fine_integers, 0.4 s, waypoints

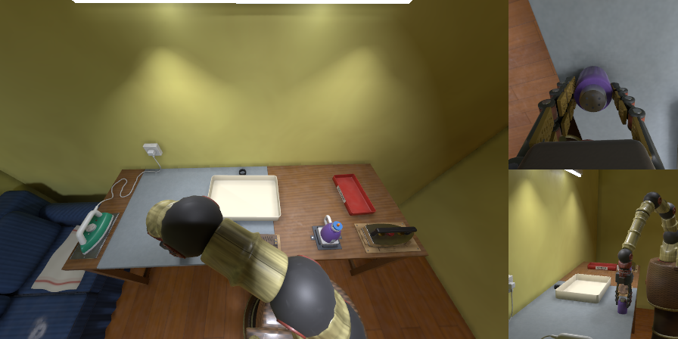R 281 570 62, 0 0 -100, 99 -12 0, 54. Base. Camera 52 204 967, 64 3 -77, 5 -100 1
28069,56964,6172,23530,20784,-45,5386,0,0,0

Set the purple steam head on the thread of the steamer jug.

28709,52609,13118,22884,21425,-76,4522,-3,-23,-1
